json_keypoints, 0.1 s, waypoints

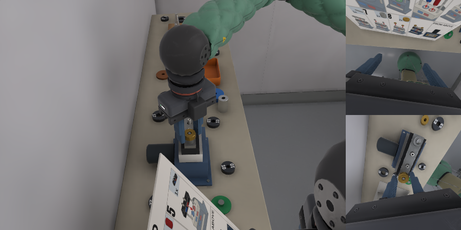R 743 -50 157, 0 -1 -100, -74 -67 1, 34. L 553 264 233, 0 0 -100, 0 -100 0, 110. Camera 666 402 633, 18 -72 -67, -98 -17 -8
{"right": {"points": [743.4, -49.7, 277.4, 763.1, -32.4, 157.3, 723.3, -68.4, 157.6]}, "left": {"points": [553.1, 263.5, 353.2, 553.0, 198.6, 233.2, 552.9, 328.6, 233.3]}}

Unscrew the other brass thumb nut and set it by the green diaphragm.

{"right": {"points": [743.8, -50.5, 277.2, 770.3, -49.3, 157.1, 716.7, -51.7, 157.3]}, "left": {"points": [552.9, 263.5, 353.1, 552.8, 198.7, 233.0, 552.7, 328.7, 233.3]}}
